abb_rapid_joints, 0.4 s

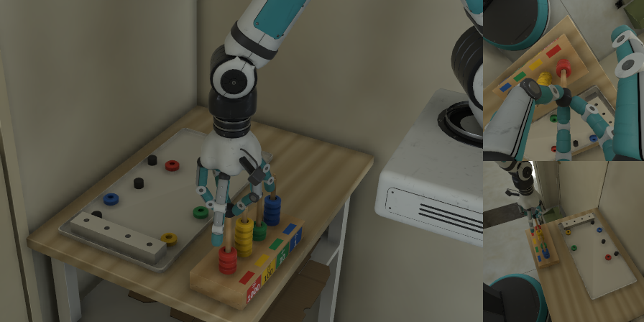R joints -29 21 128 0 31 32, 414 199 186, 0 0 -100, 100 -4 0, 15, tips 0 -14 145, 89 -29 146, 9 13 146, -10 14 145, -89 -29 145. Torso joints 765. Base. Camera -53 1099 915, 38 -76 -53, -89 -46 3
MoveAbsJ [-29.3,21.4,128.0,0.0,30.5,31.5], vmax, fine, tool0;
g_MoveTo 14.9;
Set_thumb [0.0,-13.6,144.9];
Set_index [88.9,-29.2,145.5];
Set_middle [9.4,13.2,145.7];
Set_ring [-9.5,13.6,145.3];
Set_little [-88.7,-29.3,145.4];
Set_torso [765.2];
Set_base [0.0,0.0,0.0];

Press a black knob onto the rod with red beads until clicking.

MoveAbsJ [-29.2,24.1,127.9,0.0,28.1,31.4], vmax, fine, tool0;
g_MoveTo 0.0;
Set_thumb [0.0,3.0,135.2];
Set_index [89.2,-29.3,145.1];
Set_middle [0.6,1.1,137.7];
Set_ring [-0.5,1.6,137.3];
Set_little [-89.1,-29.4,144.9];
Set_base [-0.1,0.2,0.0];
